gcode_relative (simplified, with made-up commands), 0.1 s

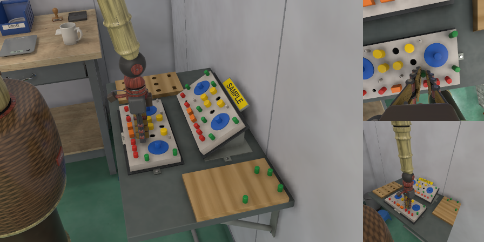R 433 169 57, 0 0 -100, 4 -100 0, 14. Base. Camera 547 -825 848, 2 80 -60, 100 -6 -4

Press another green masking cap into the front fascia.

G91 G1 X0.0 Y0.0 Z0.0 A0.0 B0.0 C0.0 S27.8
